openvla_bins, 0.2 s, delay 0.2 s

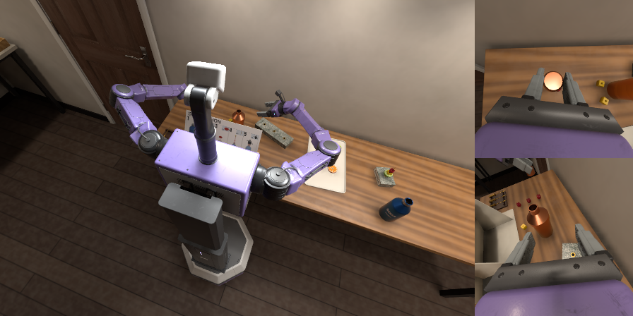R 149 -279 1357, -70 -10 70, 55 -70 46, 80. L -224 -381 1472, 36 -11 93, 83 49 -27, 38. Base. Camera 1204, 3 -53 -85

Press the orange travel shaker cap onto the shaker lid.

128 128 128 128 128 128 218 154 138 113 127 142 151 77 128 128 128
